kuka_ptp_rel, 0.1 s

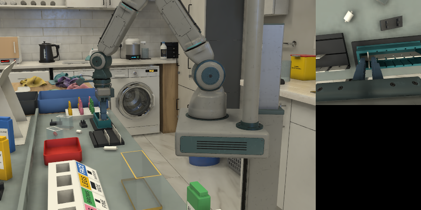R joints -6 26 -9 123 7 32 -31, 472 -10 53, 0 0 -100, 40 -92 0, 13. Torso joints 537. Base. Camera 110 1258 381, 11 -97 -21, -99 -11 -1

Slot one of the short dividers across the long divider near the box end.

GRIP(18.8)
